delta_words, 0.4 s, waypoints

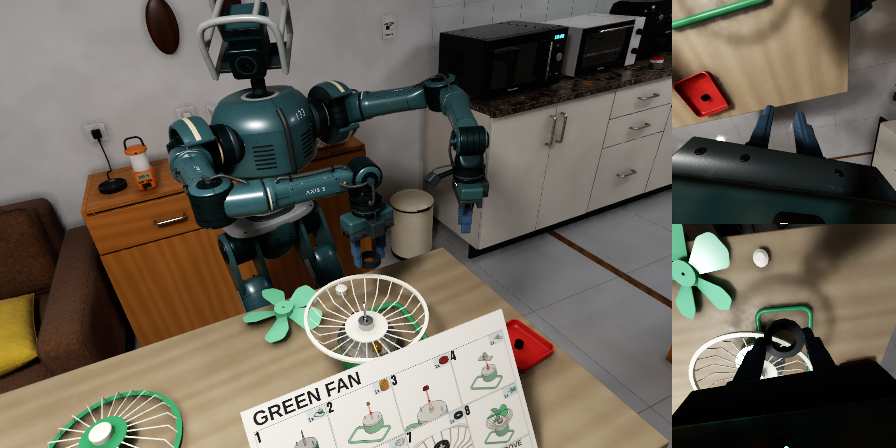R 26 586 809, 1 100 0, 86 -1 50, 51. L 258 563 885, 0 100 0, 6 0 100, 28. Base. Camera 759, -4 52 85, 100 9 0

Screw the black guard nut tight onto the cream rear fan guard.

R left 18 up 16 near 128 ccw 21 close 10 L right 0 B500500500
